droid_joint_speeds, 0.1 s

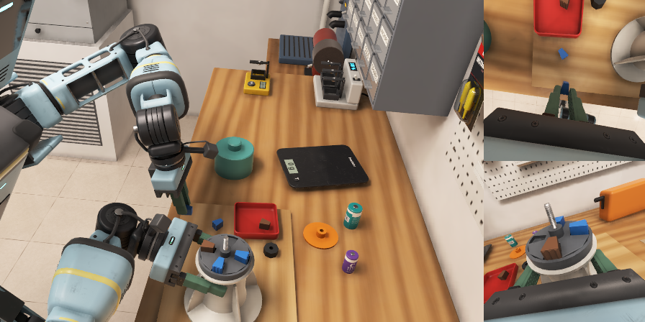R joints 113 3 -91 100 7 -95 -88, 596 75 101, 96 3 -26, 3 -100 -1, 79. L joints 148 51 -106 122 -84 85 72, 462 231 83, 18 5 -98, 7 -100 -4, 16. Torso joints 354. Base. Camera 703 -403 729, -15 78 -61, 97 23 5

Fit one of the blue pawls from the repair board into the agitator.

[0.00, 0.00, 0.00, 0.00, 0.00, 0.00, 0.00, 0.36, 0.16, -0.50, 0.15, -0.80, 0.49, 0.26, -1.97, 1.00, -0.001, 0.000, 0.000, 0.00]
